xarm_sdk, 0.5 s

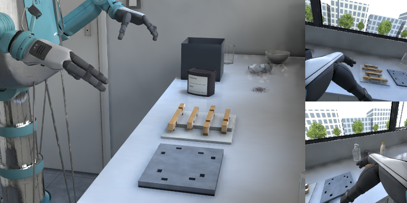R 353 -339 240, 56 50 -66, 71 -70 8, 96, tips 15 -12 123, 21 106 124, 4 106 125. L 352 232 245, 23 -74 -63, -96 -29 -2, 96, tips 15 12 123, 21 -106 124, 4 -106 125. Base. Camera 631 -1212 472, -15 94 -30, 99 15 0
right.set_servo_cartesian([352.8, -338.9, 239.5, 173.3, -48.5, 50.4])
right.set_gripper_position(850)
right.move_thumb(15.0, -12.0, 123.1)
right.move_index(21.2, 105.6, 124.3)
right.move_middle(4.0, 106.3, 125.3)
left.set_servo_cartesian([351.7, 232.5, 244.8, -178.5, -50.6, -74.2])
left.set_gripper_position(850)
left.move_thumb(15.1, 11.9, 123.1)
left.move_index(21.2, -105.6, 124.3)
left.move_middle(4.1, -106.1, 125.3)
base.move(0.0, 0.0, 0.0)

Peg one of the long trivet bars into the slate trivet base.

right.set_servo_cartesian([355.5, -335.8, 239.6, 173.2, -48.3, 50.4])
left.set_servo_cartesian([354.4, 235.7, 243.2, -178.8, -50.7, -74.0])
base.move(54.6, 71.9, 12.1)
